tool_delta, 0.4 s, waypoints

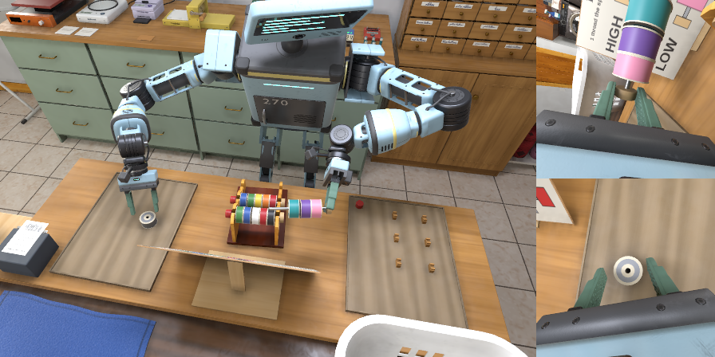R -396 881 694, 8 86 -50, -98 -1 -17, 62. L 165 750 599, -24 39 -89, -3 91 41, 30. Base. Camera 955, 0 73 68, 100 0 0

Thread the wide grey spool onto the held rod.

R498499504500500501500 L500499500500499500470 B500501500
